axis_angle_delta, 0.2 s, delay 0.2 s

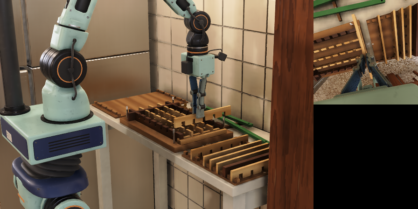R 424 -95 111, 1 -1 -100, 0 -100 1, 7. Base. Camera -465 -1295 590, 50 81 -29, 85 -53 -3

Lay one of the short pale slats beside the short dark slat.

position: 0.1 9.5 0.2; rotation: 0.77 0.64 0.03 0.4; gripper: 0.0
